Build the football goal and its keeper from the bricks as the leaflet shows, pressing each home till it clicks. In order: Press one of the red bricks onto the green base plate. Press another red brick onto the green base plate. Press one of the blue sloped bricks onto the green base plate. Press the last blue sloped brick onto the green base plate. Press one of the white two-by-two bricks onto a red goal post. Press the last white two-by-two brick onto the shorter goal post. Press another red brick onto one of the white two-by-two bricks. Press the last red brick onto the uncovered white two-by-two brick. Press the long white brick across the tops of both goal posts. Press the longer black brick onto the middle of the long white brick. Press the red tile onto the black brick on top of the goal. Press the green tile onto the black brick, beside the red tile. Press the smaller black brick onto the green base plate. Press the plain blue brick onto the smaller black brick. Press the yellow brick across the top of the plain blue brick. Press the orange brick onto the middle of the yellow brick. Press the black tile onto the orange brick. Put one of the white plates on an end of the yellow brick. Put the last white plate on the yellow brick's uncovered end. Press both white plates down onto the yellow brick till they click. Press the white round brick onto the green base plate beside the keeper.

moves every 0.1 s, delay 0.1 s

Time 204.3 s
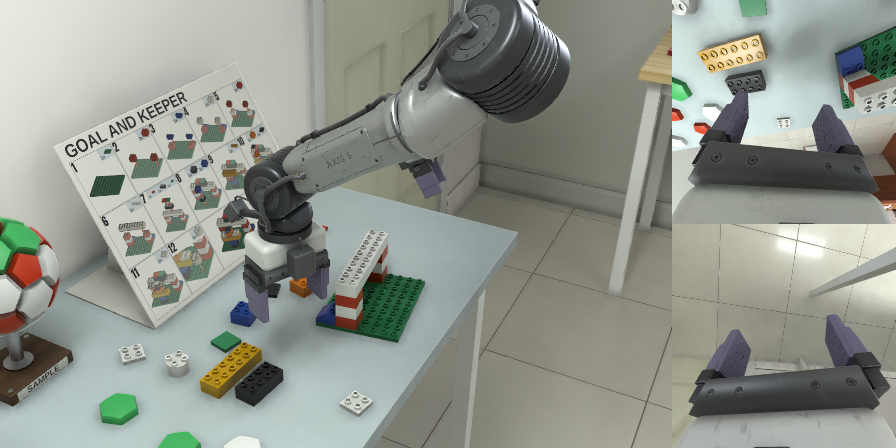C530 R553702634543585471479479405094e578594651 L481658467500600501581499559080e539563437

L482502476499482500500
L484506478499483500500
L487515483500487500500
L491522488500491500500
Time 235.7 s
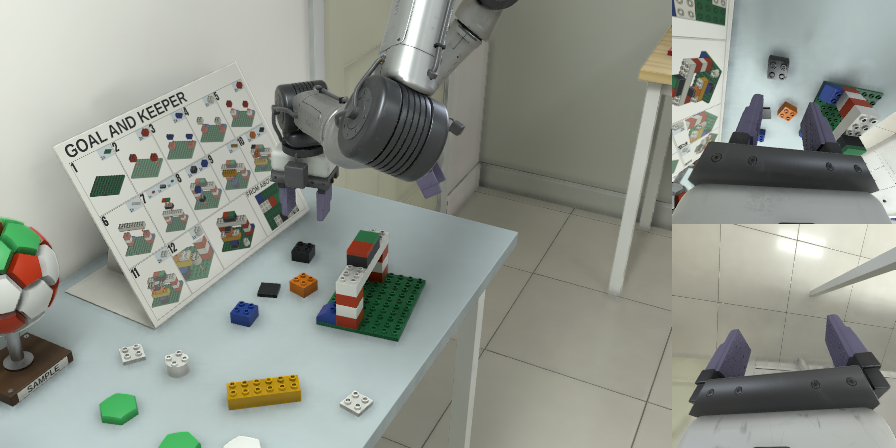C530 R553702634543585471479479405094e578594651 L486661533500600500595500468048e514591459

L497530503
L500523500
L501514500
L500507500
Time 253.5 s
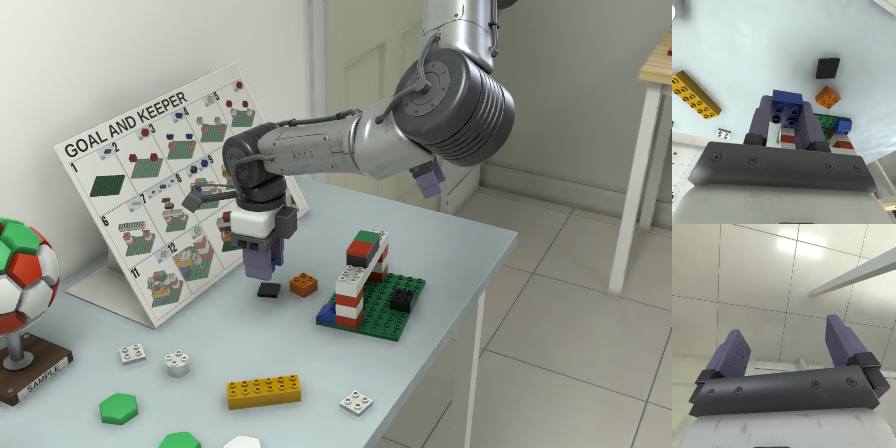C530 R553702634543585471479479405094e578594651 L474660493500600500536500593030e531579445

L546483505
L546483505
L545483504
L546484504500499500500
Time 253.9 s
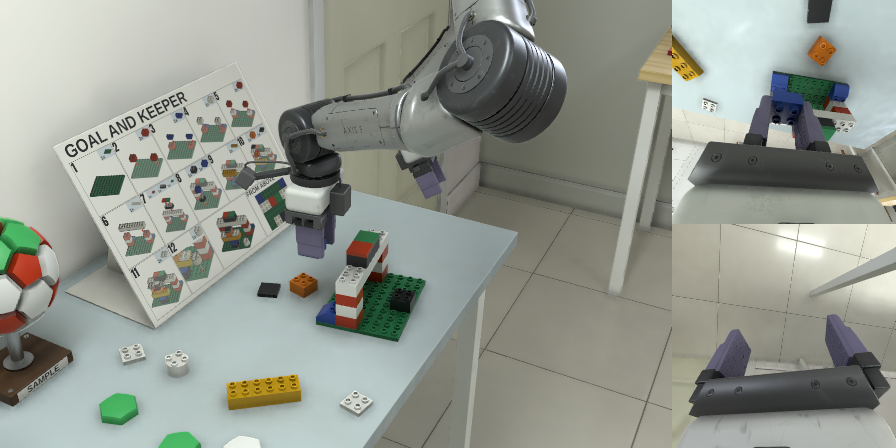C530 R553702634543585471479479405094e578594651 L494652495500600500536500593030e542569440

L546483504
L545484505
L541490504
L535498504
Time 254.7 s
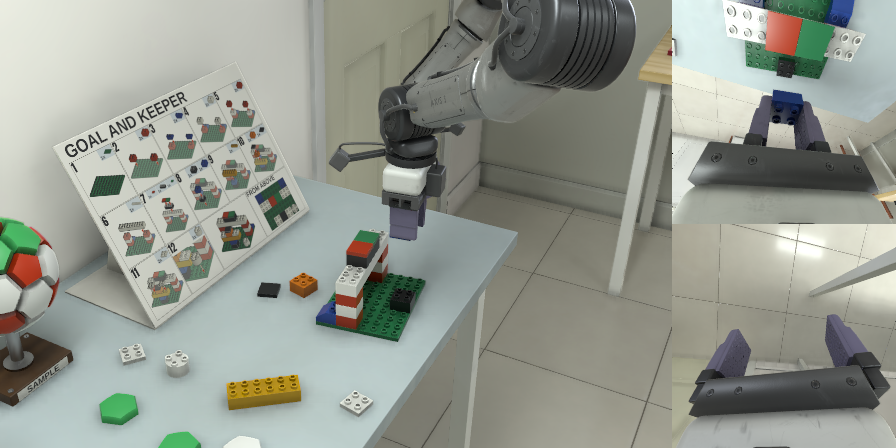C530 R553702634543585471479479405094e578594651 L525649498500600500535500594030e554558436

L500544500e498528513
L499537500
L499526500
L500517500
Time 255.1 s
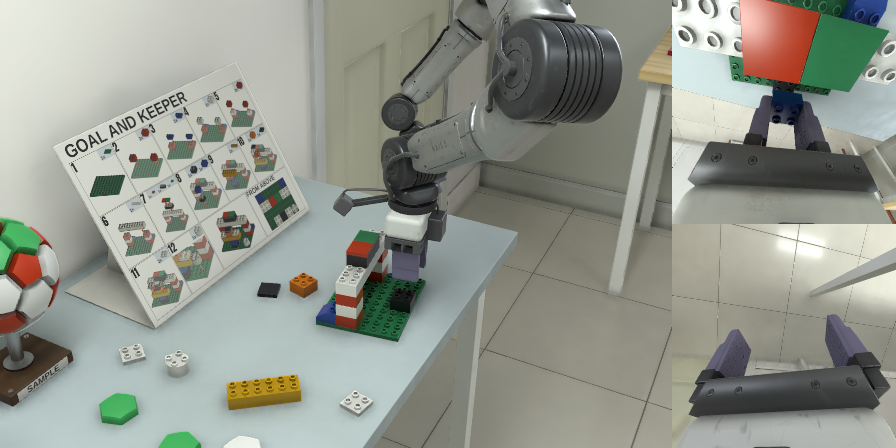C530 R553702634543585471479479405094e578594651 L525667498500600500535500594030e554569441

L501508499
hold
hold
hold
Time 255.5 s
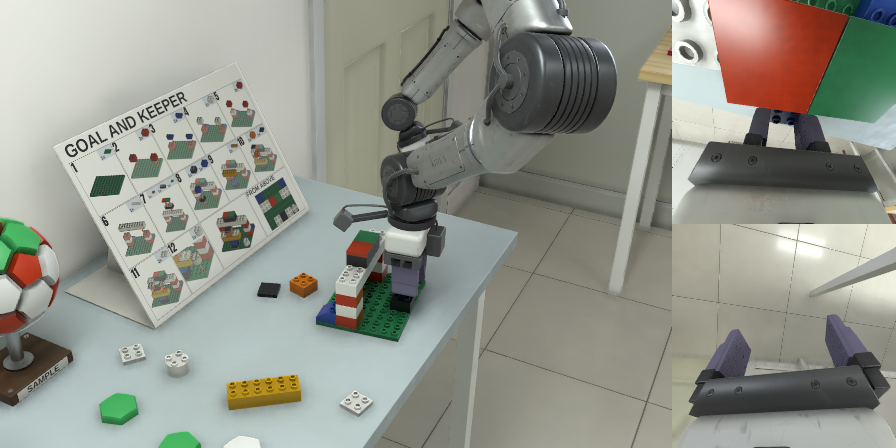C530 R553702634543585471479479405094e578594651 L526672498500600500535500594030e554572443

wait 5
L499503500
L499505500
L499505501
L499504501
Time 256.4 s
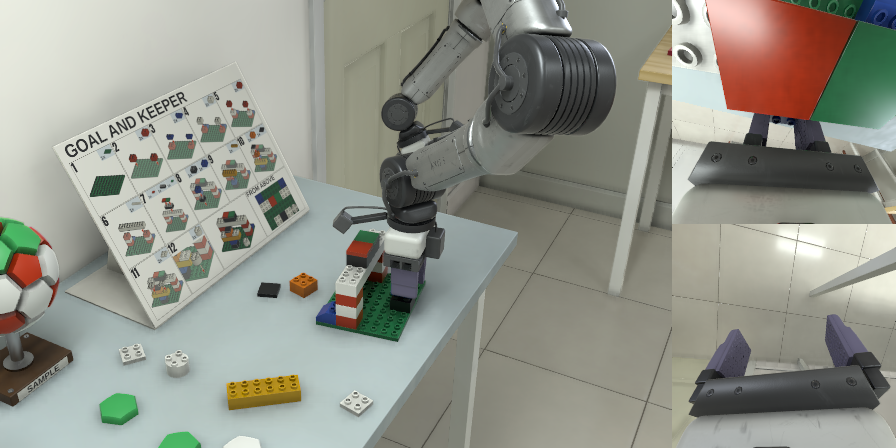C530 R553702634543585471479479405094e578594651 L525673498500600500535500594030e554573443

L500506500
L500507499
L500510500
L500510500
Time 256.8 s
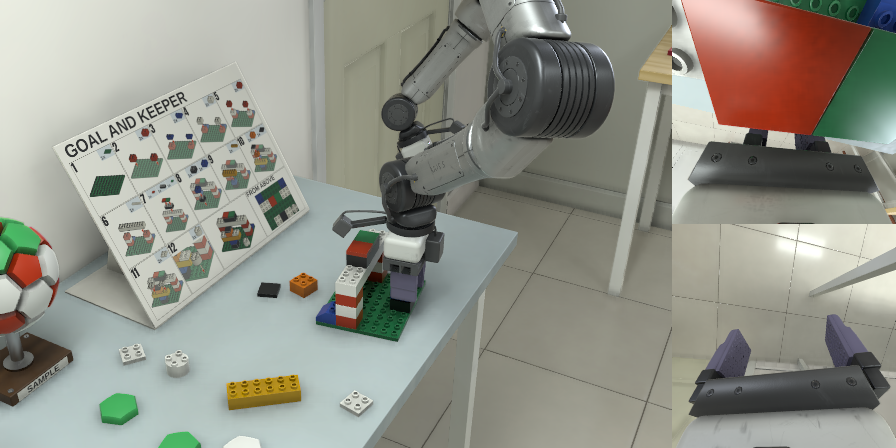C530 R553702634543585471479479405094e578594651 L525675498500600500535500594030e554574444

hold
hold
L500509500
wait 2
L500505500
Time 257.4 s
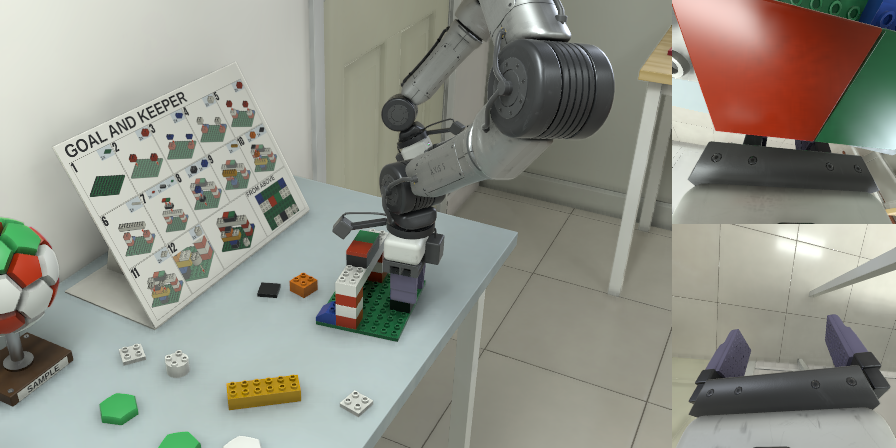C530 R553702634543585471479479405094e578594651 L525675498499600500535500594030e554574444

L500501500500499499511
L500500500
hold
hold
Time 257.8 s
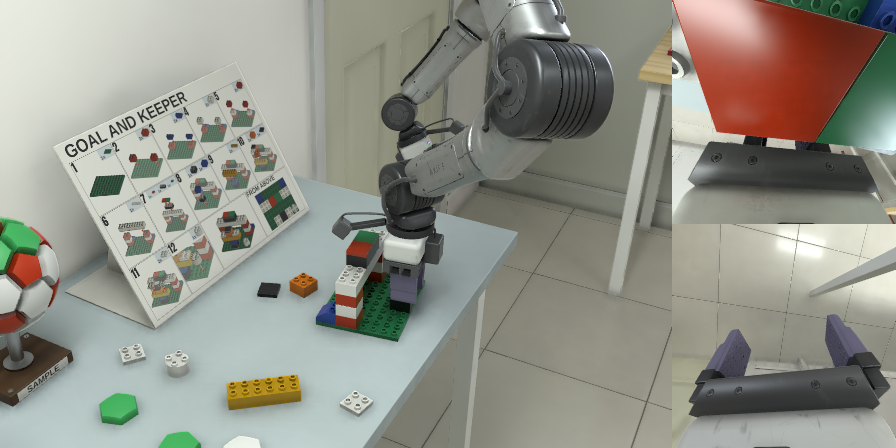C530 R553702634543585471479479405094e578594651 L525675498500600501535500594030e554574444

hold
hold
L500499500
L500495500
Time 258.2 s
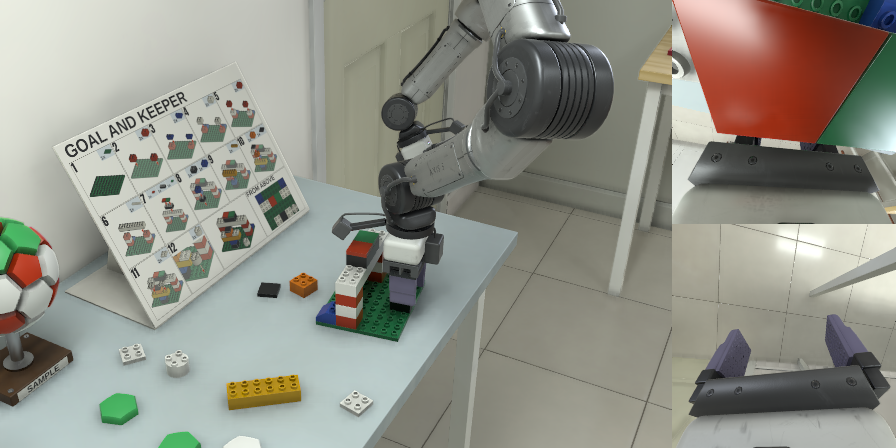C530 R553702634543585471479479405094e578594651 L525675498500600500534500594041e554574444

L500488500500500500506
L500478500
L500468500
L500460499499498500500
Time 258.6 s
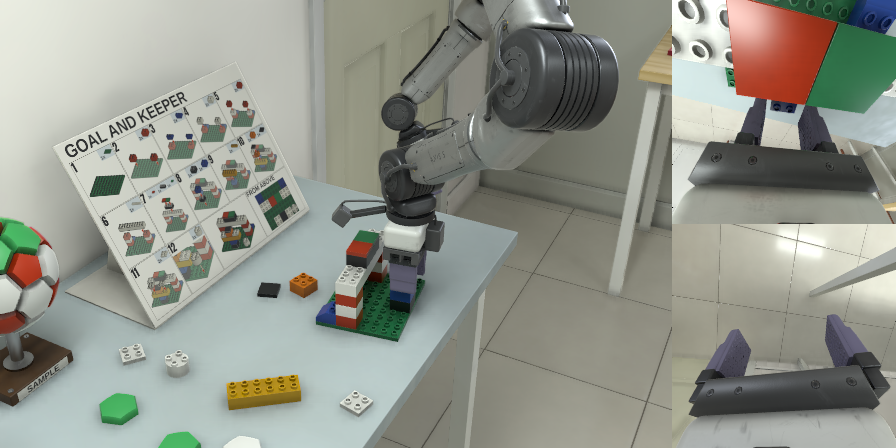C530 R553702634543585471479479405094e578594651 L525668498500600500534500594041e554571442

L499457498500495500500
L494463494500494500500
L487474488500493500500
L478489480500492500500
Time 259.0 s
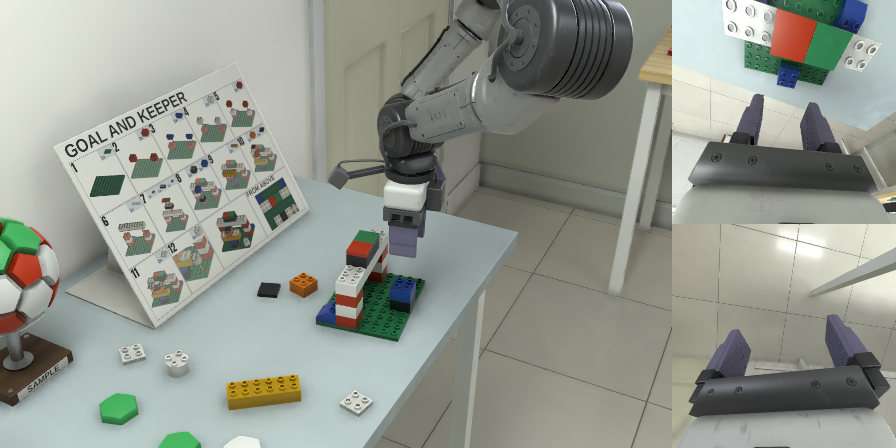C530 R553702634543585471479479405094e578594651 L523652496500600500528500596047e554560437

L472502474500491500500
L467511469500491500500
L465515467500492500500
L464516466500492500500
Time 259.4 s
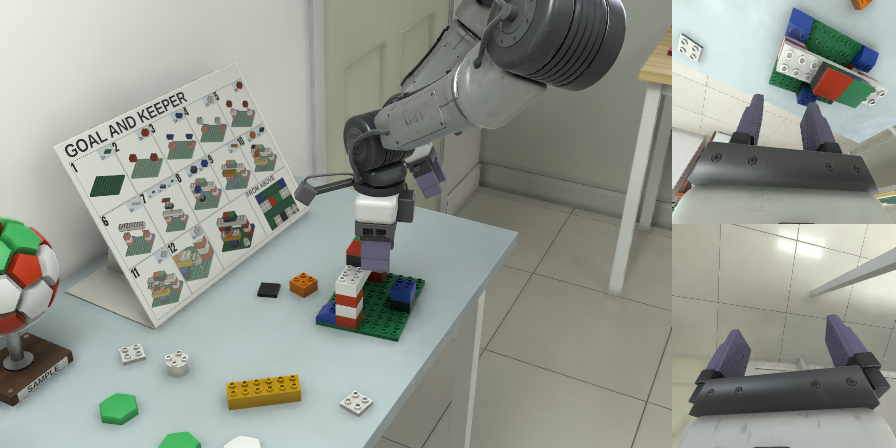C530 R553702634543585471479479405094e578594651 L511653485500600500515500599047e550555435

L464516466500492500500
L464516466500492501500
L464516466500492501500
L465516467500492500500
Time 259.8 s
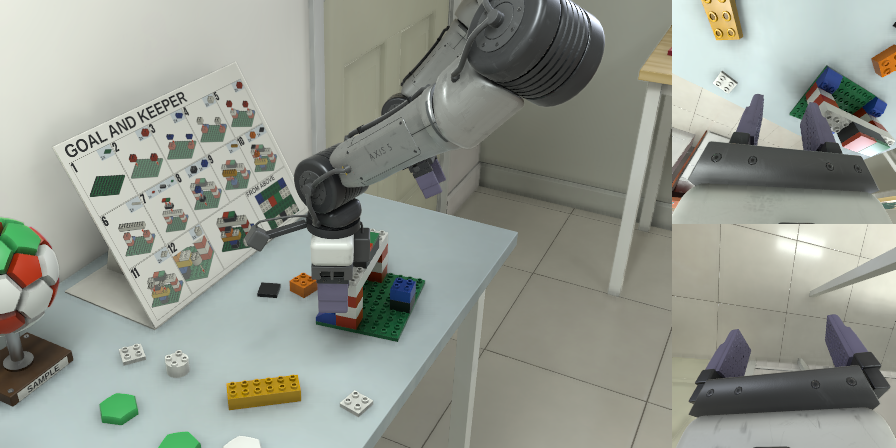C530 R553702634543585471479479405094e578594651 L496660470500600500504500600047e546558435

L465516467499491500500e483515505
L466516467499491500500
L468517470500492500500
L475517476500494500500
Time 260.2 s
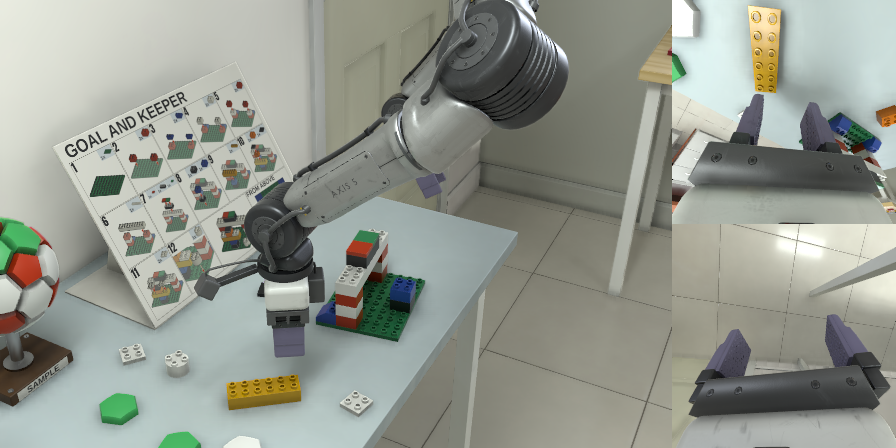C530 R553702634543585471479479405094e578594651 L481667456500600500491500600047e540565438

L482517483500495500500
L490514490
L496510496499498500500
hold
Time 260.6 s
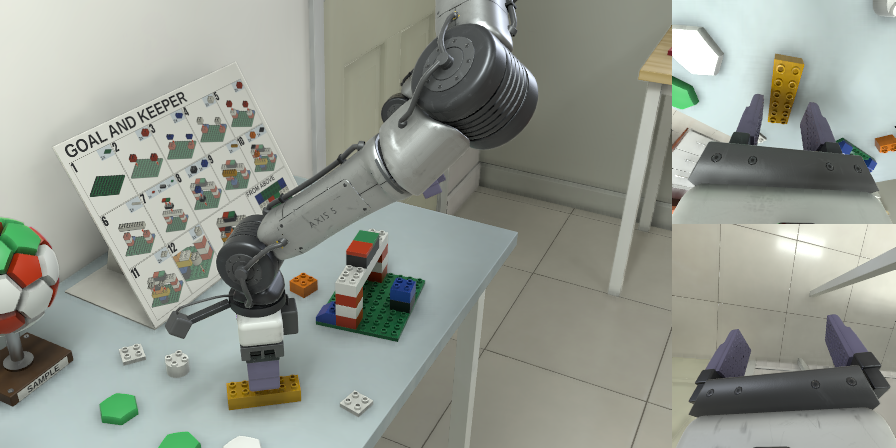C530 R553702634543585471479479405094e578594651 L474673450501600501485500599047e534572441

hold
hold
hold
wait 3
L500509499
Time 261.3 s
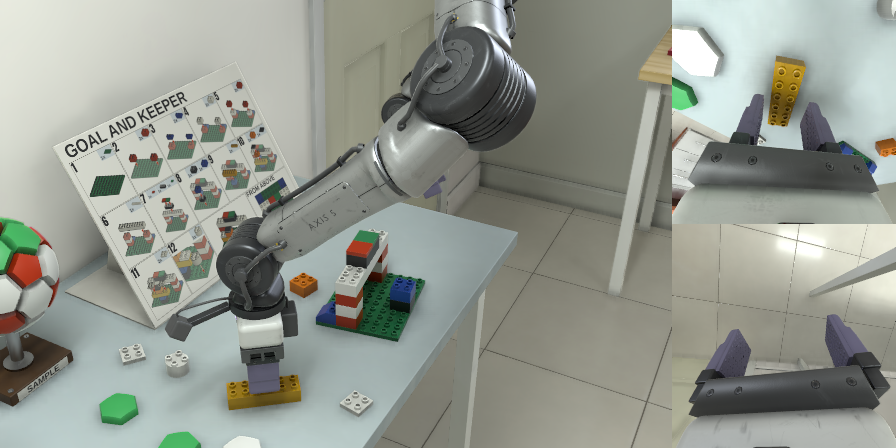C530 R553702634543585471479479405094e578594651 L474674450500600500484500599047e534573442

L501517499
L501517500
L500512500
hold
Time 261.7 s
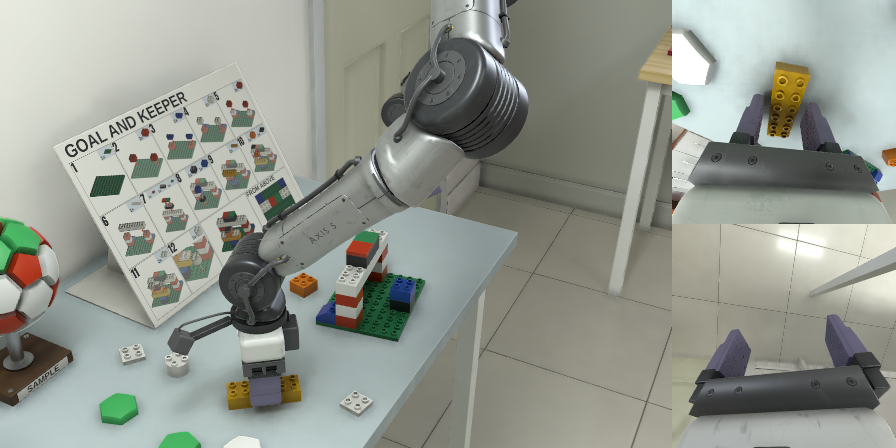C530 R553702634543585471479479405094e578594651 L474680450501600500484500599047e533576444

L500502500500499501500
hold
L500500500500500500460
L500500500500500500460
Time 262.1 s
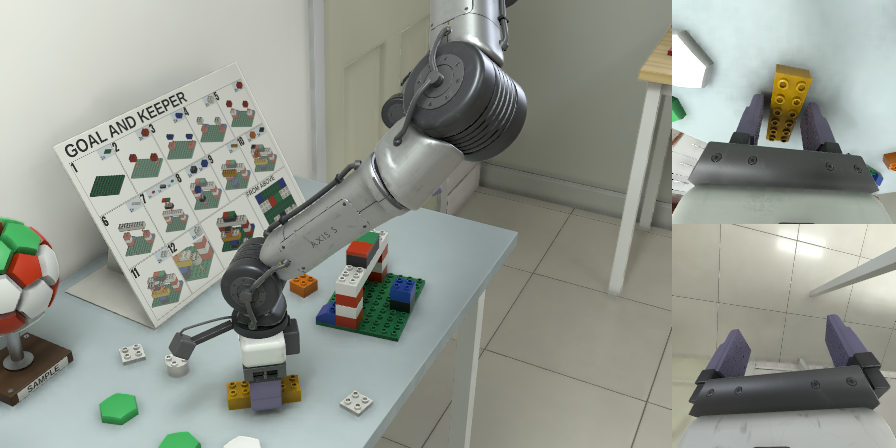C530 R553702634543585471479479405094e578594651 L474681450500600500483500599047e532577445

L500500500500500500460
hold
L500500499500500500460
hold
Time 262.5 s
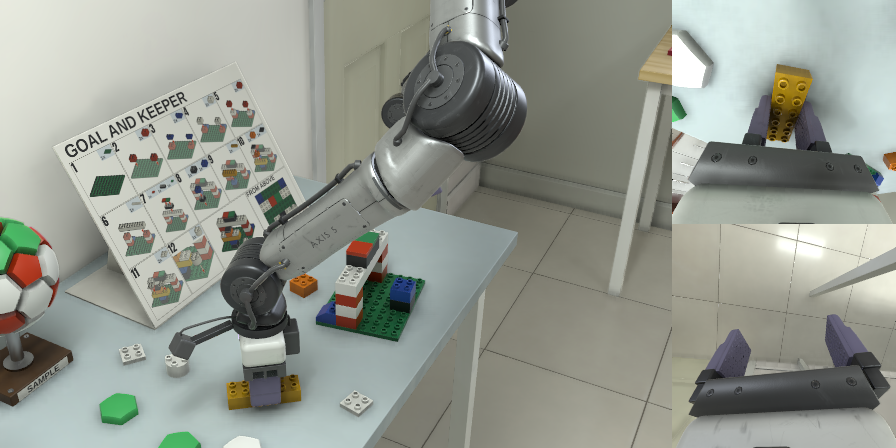C530 R553702634543585471479479405094e578594651 L474681450500600500483500599031e532577445

hold
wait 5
L500496501
L500490501
L501480500500497500500
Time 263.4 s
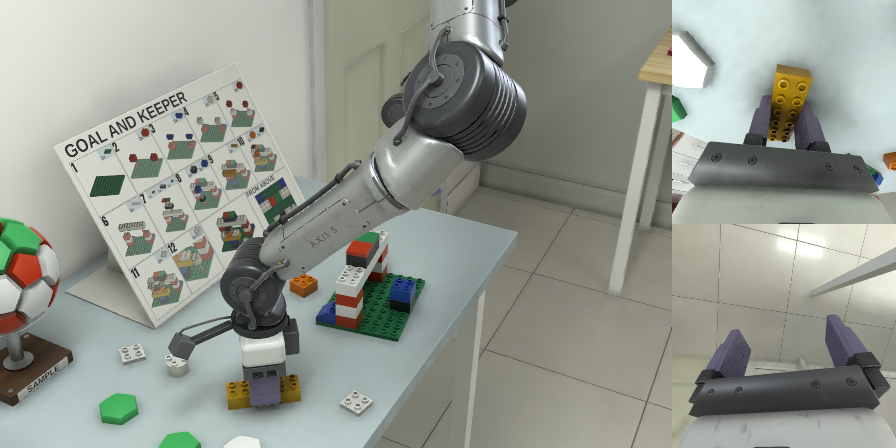C530 R553702634543585471479479405094e578594651 L474680450500600500483500599030e532577444

L502473501500494500500
L508469507500491499500
L515469515500488500500
L523475524501485500500
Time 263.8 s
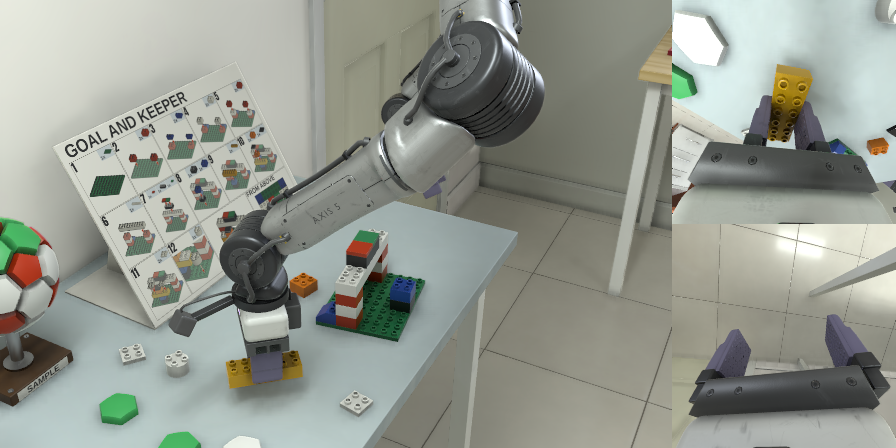C530 R553702634543585471479479405094e578594651 L475670451500600500475500597030e536570440

L530480530501483500500
L534483535500482500500
L537484536500483500500
L537485537501483500500
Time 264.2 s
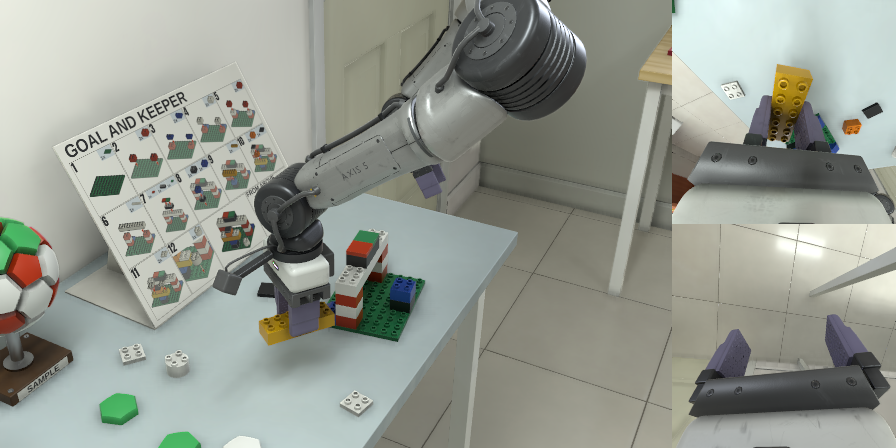C530 R553702634543585471479479405094e578594651 L487660463500600499453500588030e544561436

L537485537501482499500
L537485537500482499500
L537485537500482500500
L537485537500482500500
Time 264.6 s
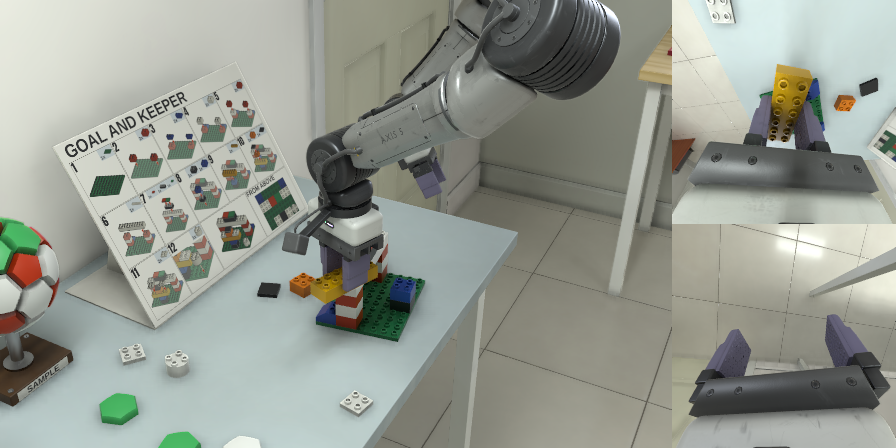C530 R553702634543585471479479405094e578594651 L503653478500600500432500574030e550556435

L536486535500483500500e509500502
L531493532501483500500
L526503526501482500500
L518518518500484500500
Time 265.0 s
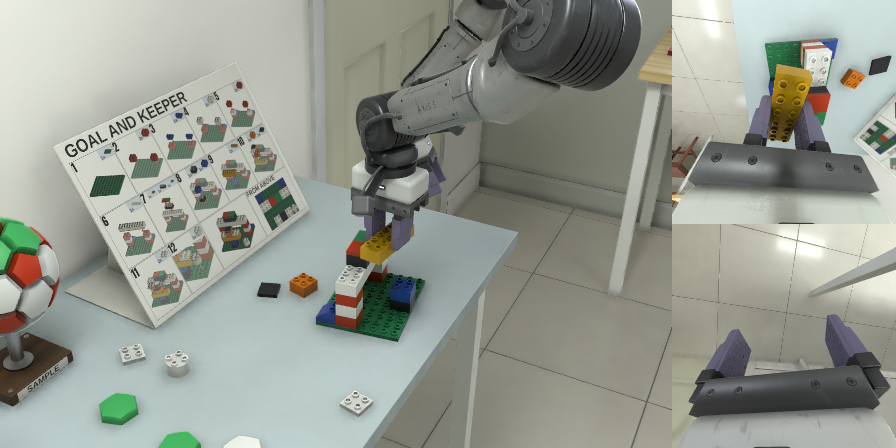C530 R553702634543585471479479405094e578594651 L518648493500600500416500554030e555556436

L510529511500487500500
L504534505500491499500
L501533501500495500500
L500525500500498500500
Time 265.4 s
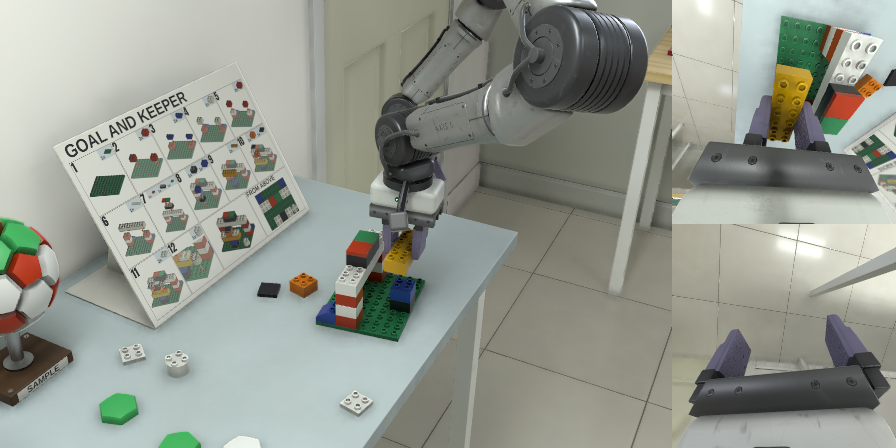C530 R553702634543585471479479405094e578594651 L524659499500600500407500537030e560566441

L500516500
L500507499
L500502499
hold
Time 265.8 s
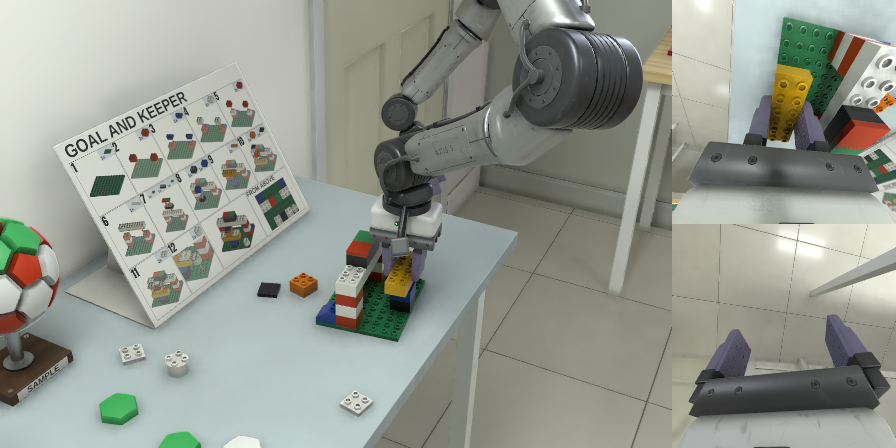C530 R553702634543585471479479405094e578594651 L524666499500600500406500535030e561571444

hold
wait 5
L500503501
L499505501
L499506501500499500500
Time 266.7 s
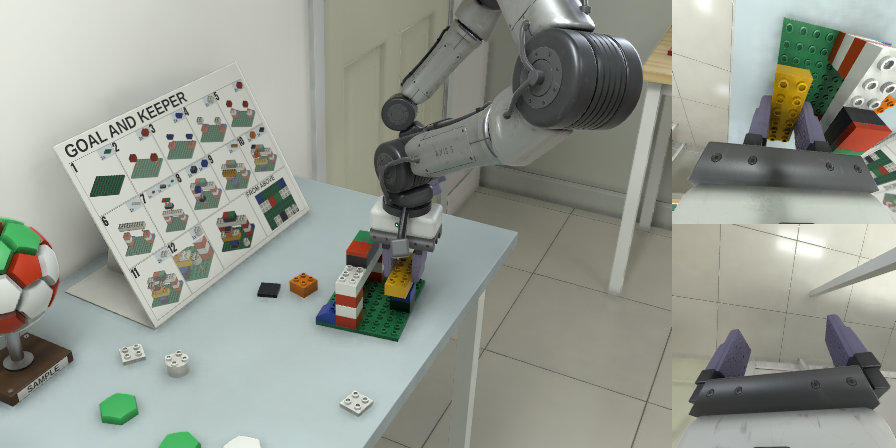C530 R553702634543585471479479405094e578594651 L524667499500600500406500535030e561572444

L500505500
L500505500
L500506500
L500509500
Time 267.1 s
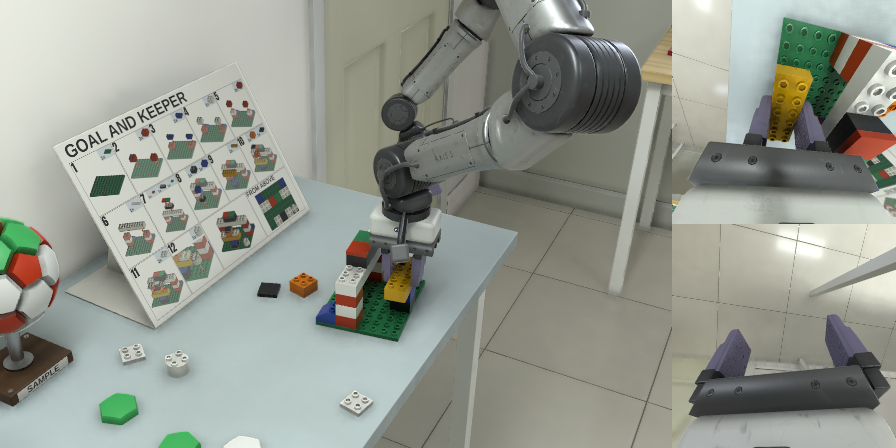C530 R553702634543585471479479405094e578594651 L524669499500600500406500534030e561573445

L500511500
hold
hold
L500509500
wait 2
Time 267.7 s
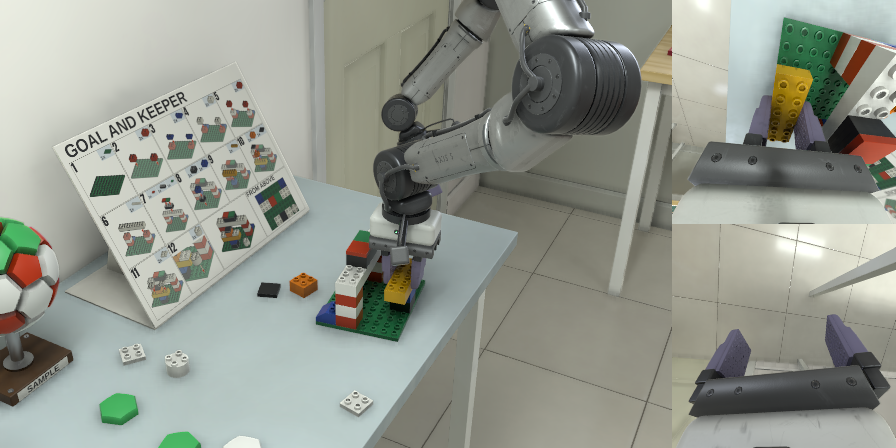C530 R553702634543585471479479405094e578595651 L524670499500600500406500534030e561574446

L500505500
L500501500499500500511
L500500500
hold
hold
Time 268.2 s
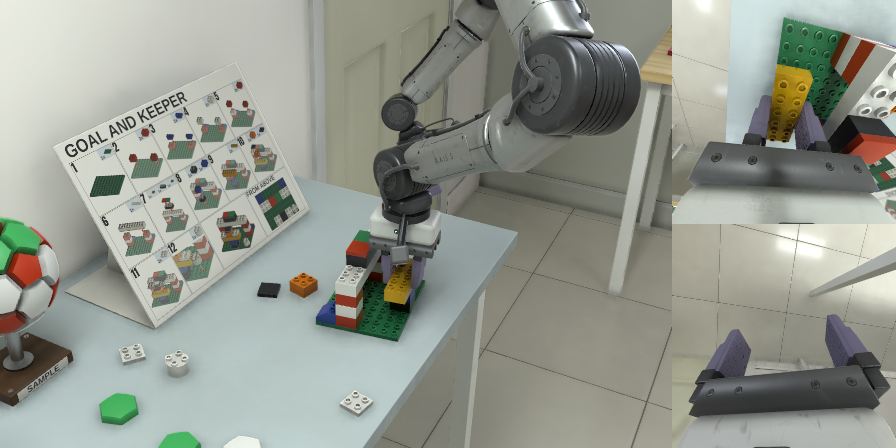C530 R553702634543585471479479405094e578595651 L524670499500600499406500534036e561574446

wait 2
L500499500
L500495500
L500488500500500500506
L500478500
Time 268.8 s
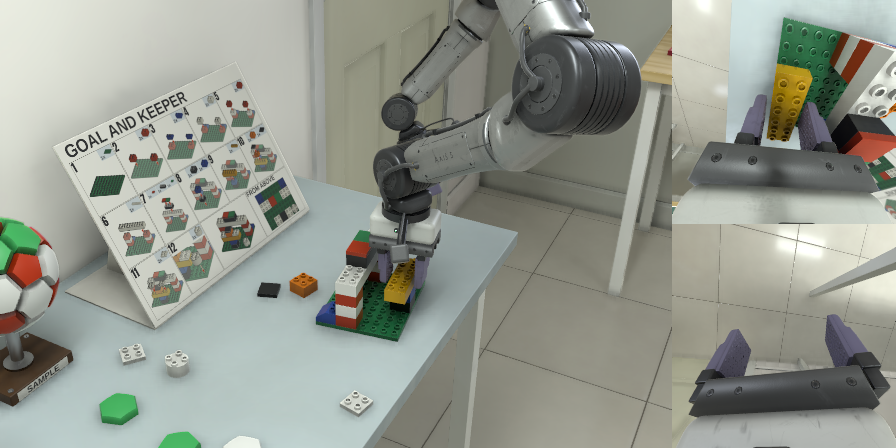C530 R553702634543585471479479405094e578594651 L524669499500600499406500534041e561573446

L500468500500501500500e494479487
L500460500500503500500
L498457500500504500500
L493463503500506500500
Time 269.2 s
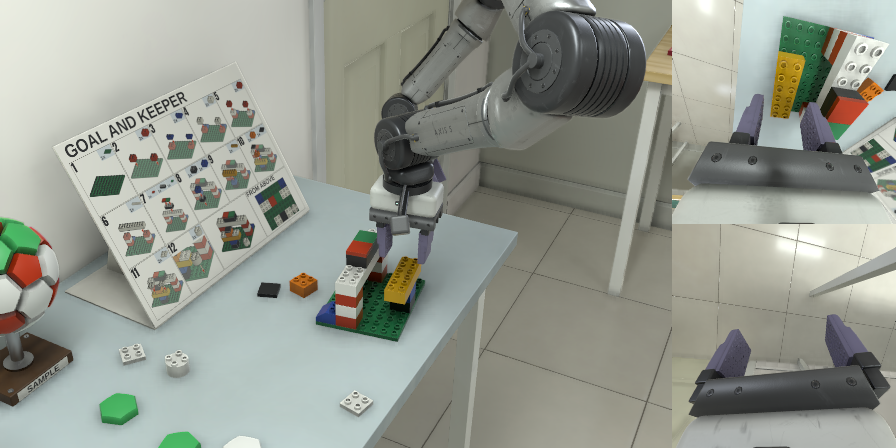C530 R553702634543585471479479405094e578594651 L524656499500600499407500536047e559565441

L485474506501507500500
L475488510501508500500
L468500513500508500500
L463509515500508500500
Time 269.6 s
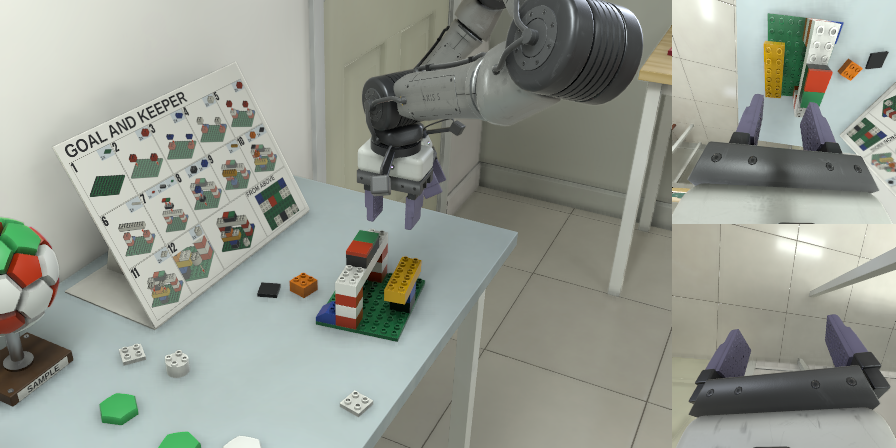C530 R553702634543585471479479405094e578594651 L518644501500600500411500545047e556562438

L460513515500507500500
L459514515500507500500
L460515515500508500500
L464518514500508500500
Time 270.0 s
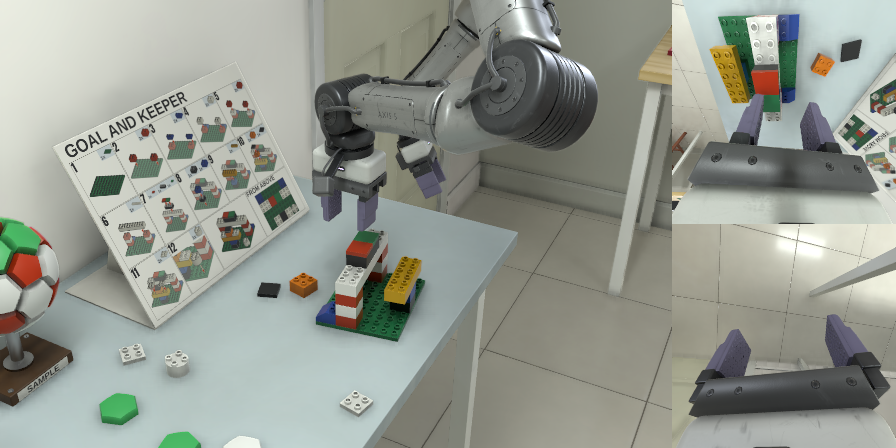C530 R553702634543585471479479405094e578594651 L501649507500600500416500554047e549578446

L469522512500508500500
L478529509500507500500e482519515
L487534505500506501500e488515513
L495536502500504501500
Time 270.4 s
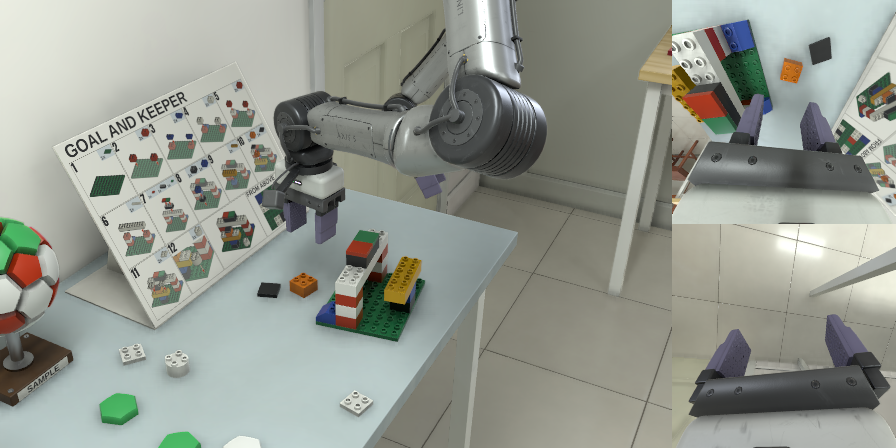C530 R553702634543585471479479405094e578594651 L488659513501600500423500564047e540589454

L499533500500502500500
L500525500500501500500
L500516500
L500507500
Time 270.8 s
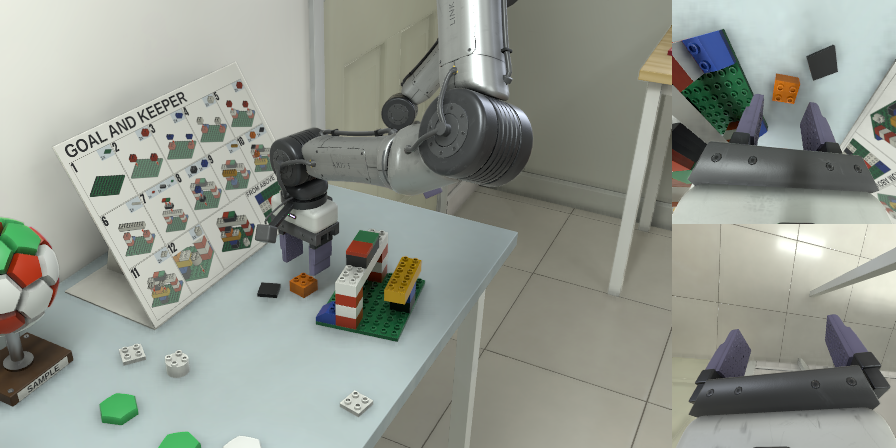C530 R553702634543585471479479405094e578594651 L487672513500600500426500567047e538594459

hold
hold
hold
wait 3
L500509500
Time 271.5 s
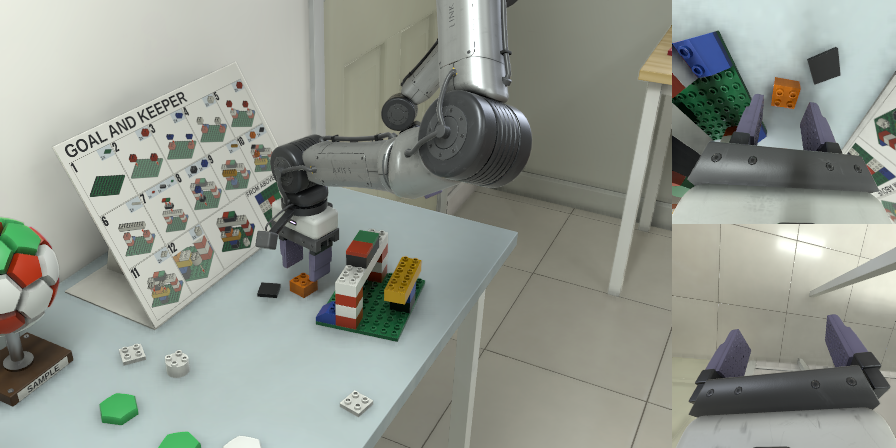C530 R553702634543585471479479405094e578594651 L487674513500600500426500567047e539595459

L500518500
L500518501
L500512501
L500506500
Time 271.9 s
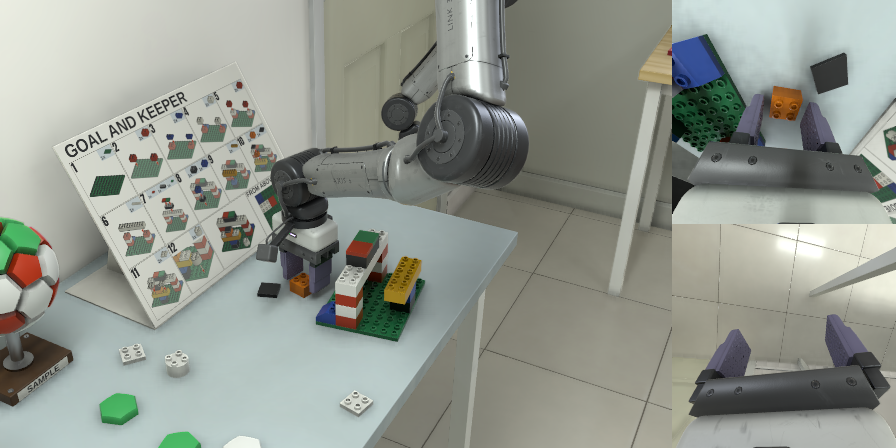C530 R553702634543585471479479405094e578594651 L487680513500600500426500567047e538597462

hold
hold
L501500500500501500460
L500501500500501500460
L500501500500500500460
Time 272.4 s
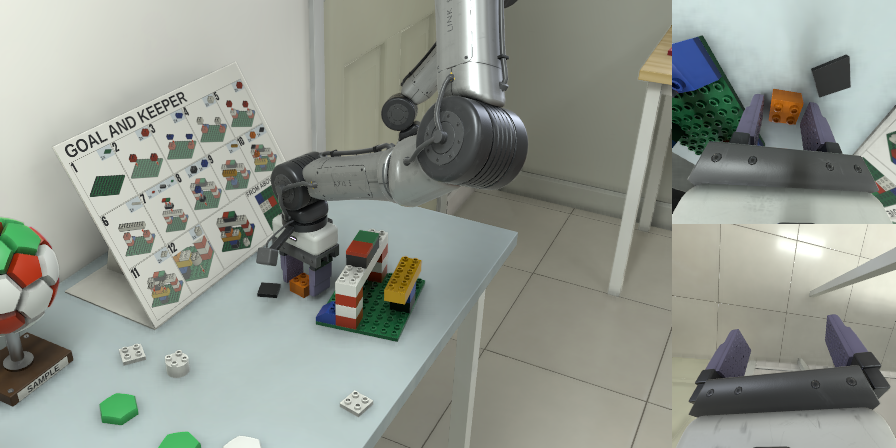C530 R553702634543585471479479405094e578594651 L487681513500600500426500568047e538597462

hold
hold
L500500500500500500461
hold
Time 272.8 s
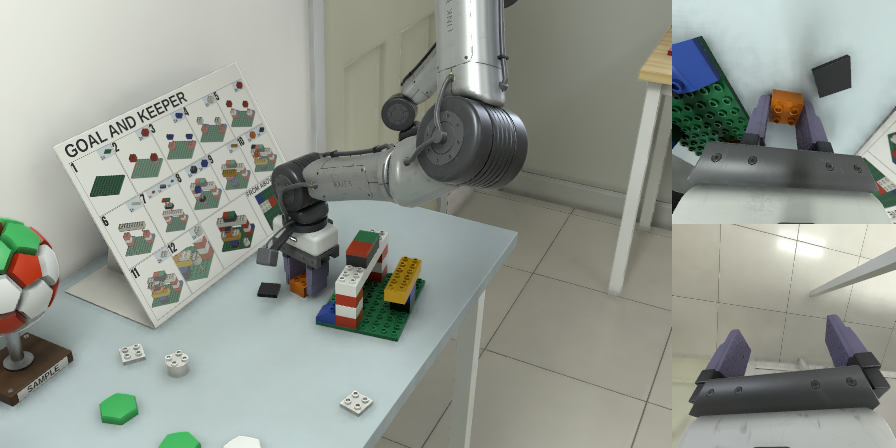C530 R553702634543585471479479405094e578594651 L487681513500600500426500568031e538597462

hold
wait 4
L500494500
L500487500
L500478499
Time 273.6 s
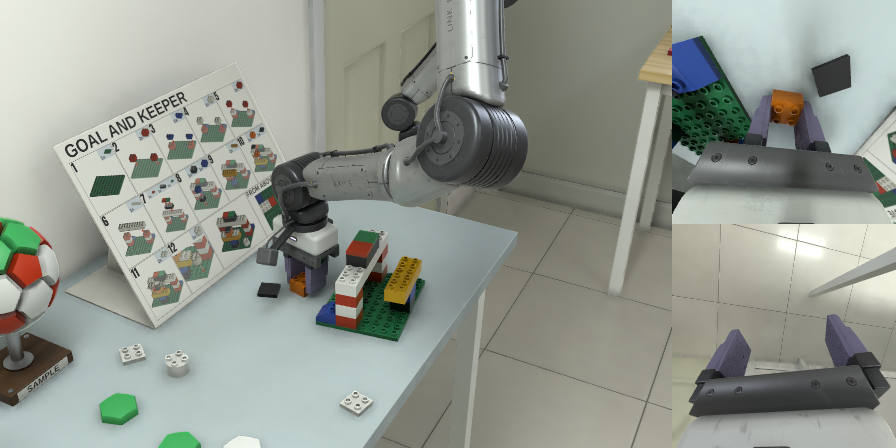C530 R553702634543585471479479405094e578594651 L487681513500600500426500568030e538597462

L500469499500499500500e500488487
L501459500500497500500e500486484
L502455499500495500500e502485484
L509459497500493500500
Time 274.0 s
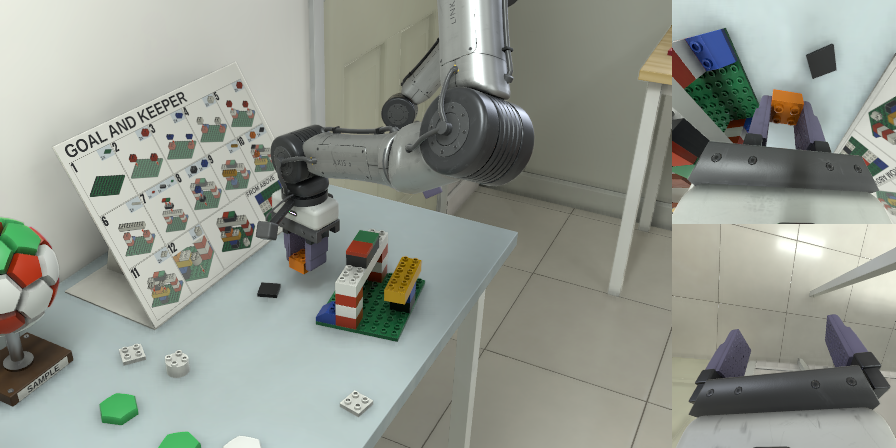C530 R553702634543585471479479405094e578594651 L487668513500600500425500566030e539593457

L518465494500492500500
L530474490500491499500
L540481486500491499500
L546487484500491500500
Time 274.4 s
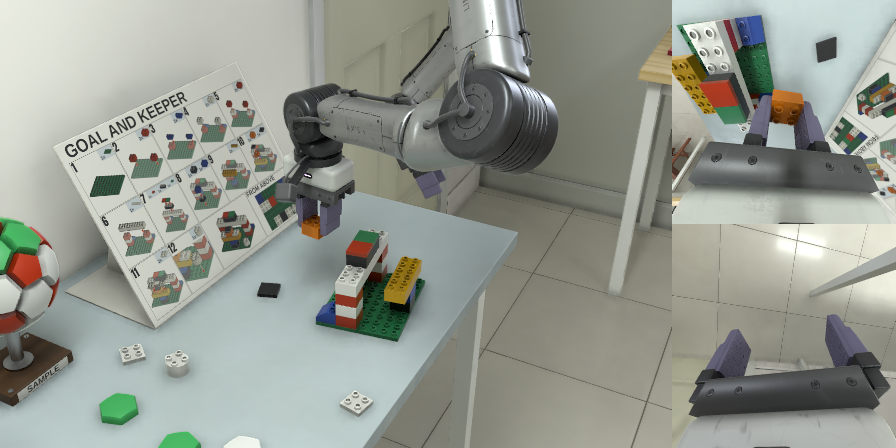C530 R553702634543585471479479405094e578594651 L494653511500600500418500557030e544585450

L549490484500491500500
L546493485500491500500
L542498486500491500500
L532509489500492500500
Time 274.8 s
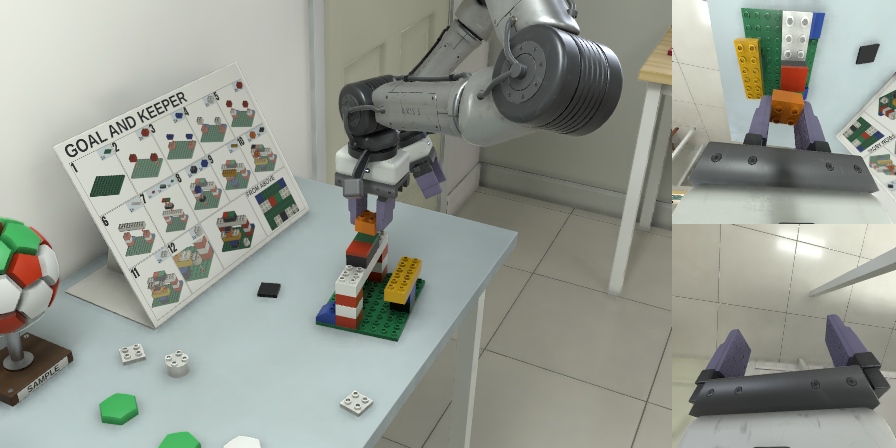C530 R553702634543585471479479405094e578594651 L514648504500600500411500546030e556569442

L522520492500493500500
L511527496500494500500e504507505
L504529499500496500500
L500523500
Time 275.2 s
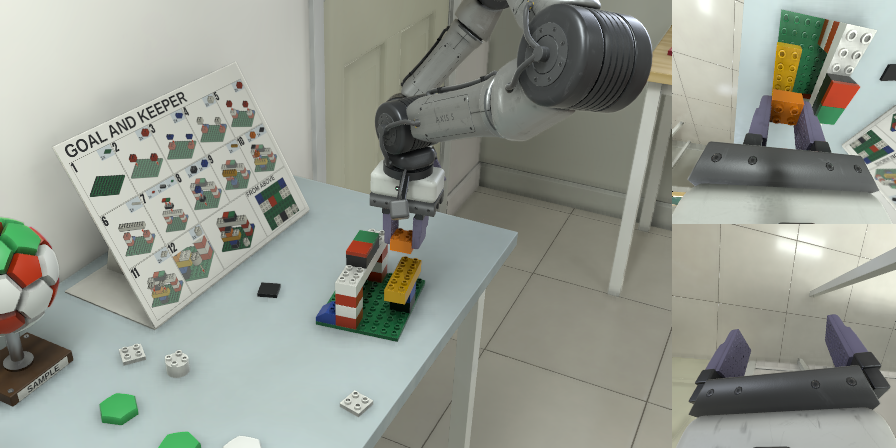C530 R553702634543585471479479405094e578594651 L524655500500600500407500536030e560565441

L500515500
L500507500
L500502500
hold
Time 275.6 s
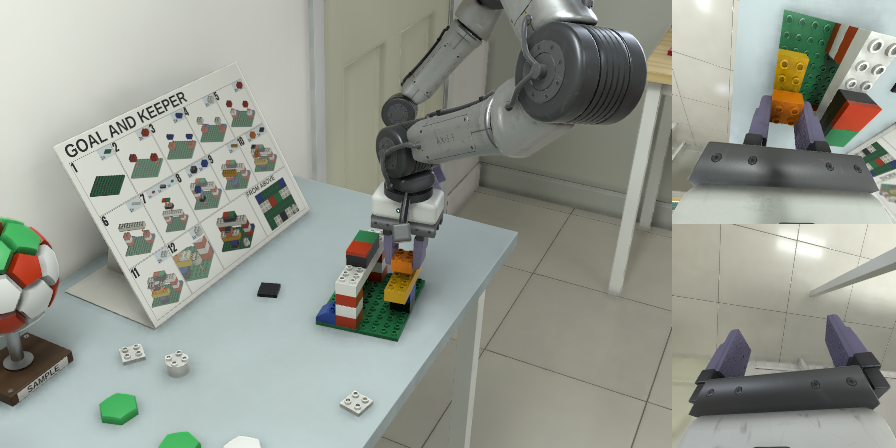C530 R553702634543585471479479405094e578594651 L524662500500600500406500535030e561570444

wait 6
L500503500
L500506500
L500507500
L500505500
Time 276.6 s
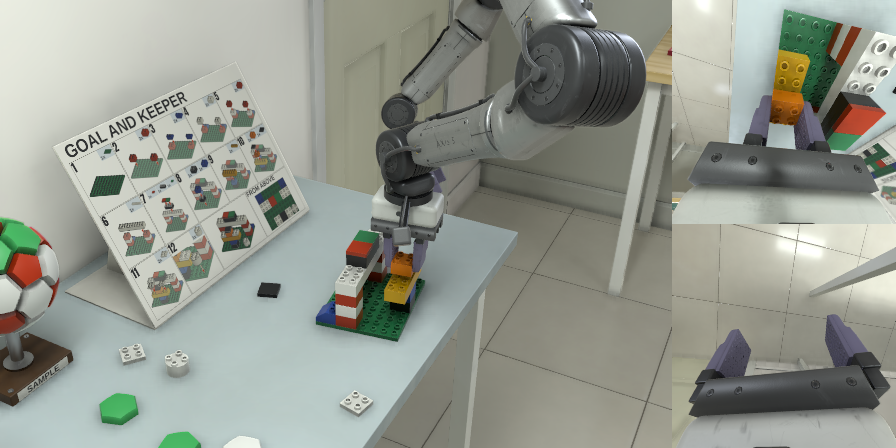C530 R553702634543585471479479405094e578594651 L524664500500600500406500535030e561570444

L500505500
L500507500
L500509500
L500511500
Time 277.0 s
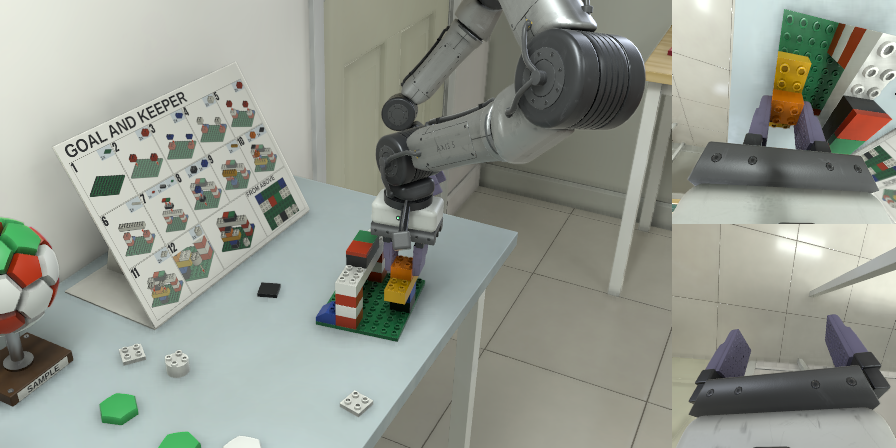C530 R553702634543585471479479405094e578594651 L524665500500600500406500535030e561572445

hold
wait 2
L500505500
L500501500500499500511
L500500500
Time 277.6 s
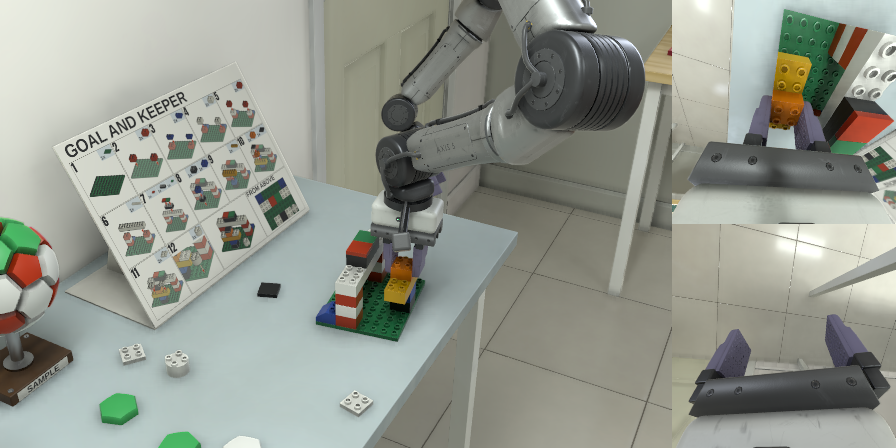C530 R553702634543585471479479405094e578595651 L524666500500600500406500535030e561572445

hold
hold
hold
hold
